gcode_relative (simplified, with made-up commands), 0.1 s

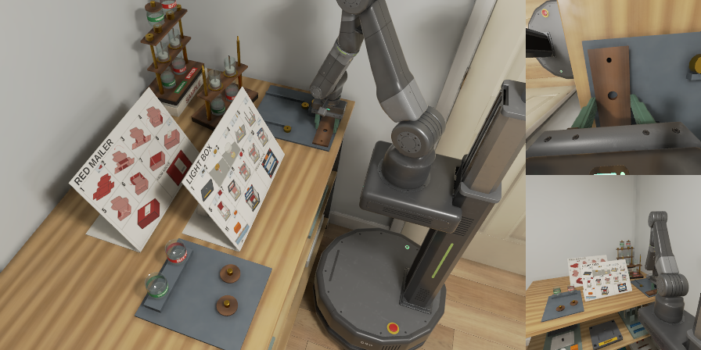R 357 -177 22, 0 0 -100, 100 1 0, 57. Base. Camera 162 1042 1165, 22 -61 -76, -94 -34 0

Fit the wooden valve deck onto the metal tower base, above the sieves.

G91 G1 X0.0 Y0.0 Z0.0 A0.0 B0.0 C0.0 S47.1
